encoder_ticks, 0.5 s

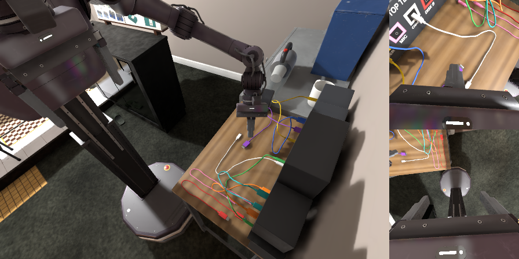R joints 155 16 -111 124 -50 50 -156, 308 -4 495, 0 0 -100, 0 -100 0, 110. L joints 4 51 -14 72 -62 0 9, 453 363 73, 29 -49 -82, -86 -50 0, 0. Torso joints 874. Base. Camera 627 -61 676, -49 41 -77, 77 61 -16
3807,2235,783,3459,1480,2615,276,110,2094,2630,1894,2866,1348,2052,2155,0,874,0,0,2048

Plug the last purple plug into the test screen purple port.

3807,2236,784,3460,1480,2615,277,110,2247,2592,1746,2666,1284,2092,1946,38,874,0,0,2048
